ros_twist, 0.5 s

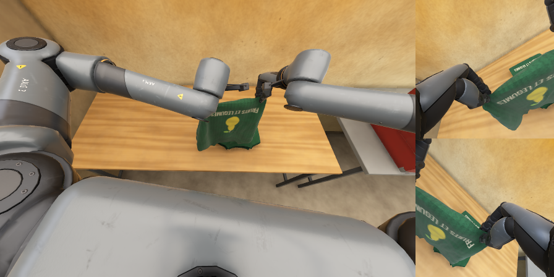R 544 -133 451, 0 1 -100, 95 32 0, 2, tips 13 35 124, 24 53 126, 6 55 125, -13 51 122. L 484 61 453, 0 0 -100, -94 -33 0, 0, tips 14 -38 124, 24 -50 125, 6 -52 125, -13 -47 121. Base. Head 9 62. Camera 114 8 862, 46 7 -88, 16 -99 0

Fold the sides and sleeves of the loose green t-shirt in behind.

right_twist: {linear: {x: 0.000, y: 0.000, z: 0.000}, angular: {x: 0.00, y: 0.00, z: 0.00}}
right_gripper: {position: 0.000}
right_thumb: {thumb_x: 0.000, thumb_y: 0.000, thumb_z: 0.000}
right_index: {index_x: 0.000, index_y: 0.000, index_z: 0.000}
right_middle: {middle_x: 0.000, middle_y: 0.000, middle_z: 0.000}
right_ring: {ring_x: 0.002, ring_y: -0.010, ring_z: -0.005}
left_twist: {linear: {x: 0.000, y: 0.000, z: 0.000}, angular: {x: 0.00, y: 0.00, z: 0.00}}
left_gripper: {position: 0.000}
left_thumb: {thumb_x: 0.000, thumb_y: 0.000, thumb_z: 0.000}
left_index: {index_x: 0.000, index_y: 0.000, index_z: 0.000}
left_middle: {middle_x: 0.000, middle_y: 0.000, middle_z: 0.000}
left_ring: {ring_x: 0.000, ring_y: 0.000, ring_z: 0.000}
cmd_vel: {linear: {x: -0.032, y: 0.003}, angular: {z: -0.360}}
head: {pan: 0.00, tilt: 0.00}
